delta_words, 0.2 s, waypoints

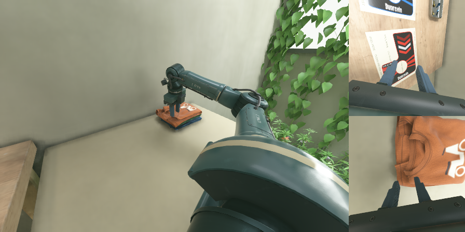R 3 301 609, 0 97 23, 61 -18 77, 34. L -484 214 -66, -40 78 47, -21 -58 79, 44. Base. Head -56 28. Camera 407, 0 47 88, 100 0 0

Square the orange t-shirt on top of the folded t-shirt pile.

R left 2 up 10 away 1 tipaway 1 cw 2 tipleft 2 L right 0 E500500
